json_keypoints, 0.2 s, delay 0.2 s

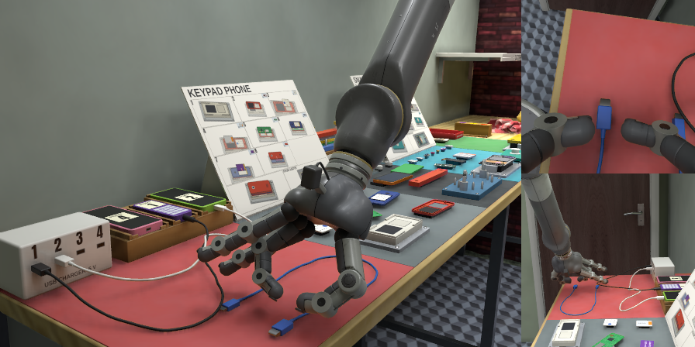R 412 147 856, 7 62 -79, 99 3 11, 23, tips 0 -24 158, 30 125 157, 0 22 160, -30 124 157. Camera 52 652 1161, 61 -76 -22, -78 -62 1
{"arm": {"points": [403.6, 73.1, 950.0, 390.4, 146.3, 853.5, 432.9, 147.5, 858.1], "thumb": [0.0, -24.1, 157.9], "index": [30.3, 124.5, 157.2], "middle": [0.0, 21.9, 160.5], "ring": [-30.3, 124.3, 156.9]}}

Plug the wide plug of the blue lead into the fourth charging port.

{"arm": {"points": [404.0, 73.4, 929.8, 394.7, 147.5, 834.2, 430.4, 148.0, 837.9], "thumb": [0.0, -19.1, 157.9], "index": [30.3, 123.9, 157.6], "middle": [0.0, 16.9, 160.5], "ring": [-30.3, 124.4, 156.8]}}
